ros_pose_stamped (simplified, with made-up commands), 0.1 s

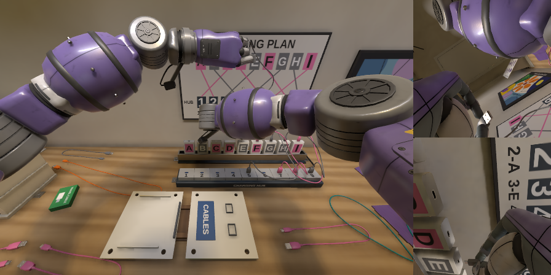R 701 -149 135, 8 -76 -64, 99 1 11, 0, tips 15 39 124, 17 55 125, 7 45 63, -10 43 56. L 634 -91 409, 79 -61 -5, 61 79 0, 4, tips 17 -33 107, 18 -59 108, 6 -45 63, -10 -43 57. Base. Head 0 33. Camera 200 0 439, 84 0 -54, 0 -100 0
right_pose: {position: {x: 0.7012, y: -0.1495, z: 0.1349}, orientation: {x: 0.654, y: 0.628, z: -0.259, w: 0.333}}
right_gripper: {position: 0.0000}
right_thumb: {thumb_x: 0.0149, thumb_y: 0.0392, thumb_z: 0.1241}
right_index: {index_x: 0.0169, index_y: 0.0553, index_z: 0.1254}
right_middle: {middle_x: 0.0066, middle_y: 0.0451, middle_z: 0.0627}
right_ring: {ring_x: -0.0101, ring_y: 0.0427, ring_z: 0.0558}
left_pose: {position: {x: 0.6339, y: -0.0912, z: 0.4086}, orientation: {x: 0.236, y: 0.686, z: -0.222, w: 0.651}}
left_gripper: {position: 0.0038}
left_thumb: {thumb_x: 0.0171, thumb_y: -0.0331, thumb_z: 0.1068}
left_index: {index_x: 0.0182, index_y: -0.0591, index_z: 0.1076}
left_middle: {middle_x: 0.0062, middle_y: -0.0447, middle_z: 0.0630}
left_ring: {ring_x: -0.0100, ring_y: -0.0430, ring_z: 0.0567}
base: {forward: 0.0000, left: 0.0000, turn_left: 0.000}
head: {pan: -0.001, tilt: 0.571}

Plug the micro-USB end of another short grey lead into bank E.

right_pose: {position: {x: 0.7012, y: -0.1497, z: 0.1298}, orientation: {x: 0.654, y: 0.629, z: -0.257, w: 0.333}}
right_thumb: {thumb_x: 0.0161, thumb_y: 0.0506, thumb_z: 0.1201}
right_index: {index_x: 0.0182, index_y: 0.0439, index_z: 0.1215}
right_ring: {ring_x: -0.0101, ring_y: 0.0428, ring_z: 0.0558}
left_pose: {position: {x: 0.6399, y: -0.0902, z: 0.4006}, orientation: {x: 0.236, y: 0.686, z: -0.222, w: 0.651}}
left_gripper: {position: 0.0000}
left_thumb: {thumb_x: 0.0176, thumb_y: -0.0384, thumb_z: 0.1042}
left_index: {index_x: 0.0193, index_y: -0.0546, index_z: 0.1056}
left_middle: {middle_x: 0.0063, middle_y: -0.0447, middle_z: 0.0630}
left_ring: {ring_x: -0.0100, ring_y: -0.0430, ring_z: 0.0568}
